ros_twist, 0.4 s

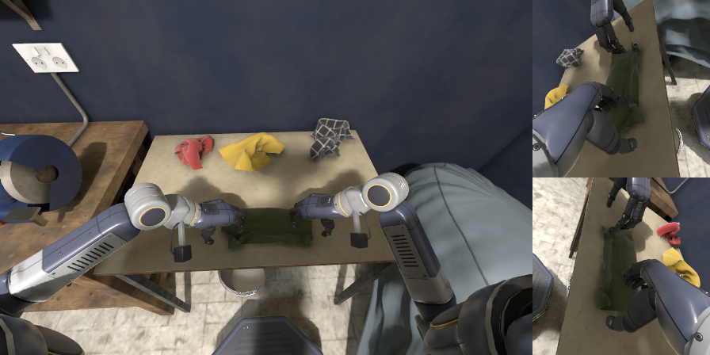R 373 -141 859, -1 0 -100, 41 91 -1, 66, tips 15 6 124, 21 87 126, 4 87 126, -13 87 122, -28 89 109. L 368 94 859, 0 0 -100, -42 91 0, 66, tips 15 -6 124, 21 -87 126, 4 -87 125, -13 -88 121, -28 -88 109. Base. Head -3 50. Camera 110 -4 1402, 64 -3 -77, -5 -100 0

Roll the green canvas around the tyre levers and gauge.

right_twist: {linear: {x: 0.042, y: -0.004, z: 0.012}, angular: {x: 0.00, y: -0.01, z: -0.66}}
right_gripper: {position: 0.066}
right_thumb: {thumb_x: 0.000, thumb_y: 0.000, thumb_z: 0.000}
right_index: {index_x: 0.000, index_y: 0.000, index_z: 0.000}
right_middle: {middle_x: 0.000, middle_y: 0.000, middle_z: 0.000}
right_ring: {ring_x: 0.000, ring_y: 0.000, ring_z: 0.000}
right_little: {little_x: 0.000, little_y: 0.000, little_z: 0.000}
left_twist: {linear: {x: 0.048, y: 0.010, z: 0.011}, angular: {x: 0.01, y: 0.00, z: 0.66}}
left_gripper: {position: 0.066}
left_thumb: {thumb_x: 0.000, thumb_y: 0.000, thumb_z: 0.000}
left_index: {index_x: 0.000, index_y: 0.000, index_z: 0.000}
left_middle: {middle_x: 0.000, middle_y: 0.000, middle_z: 0.000}
left_ring: {ring_x: 0.000, ring_y: 0.000, ring_z: 0.000}
left_little: {little_x: 0.000, little_y: 0.000, little_z: 0.000}
cmd_vel: {linear: {x: 0.000, y: 0.000}, angular: {z: 0.000}}
head: {pan: 0.00, tilt: 0.00}
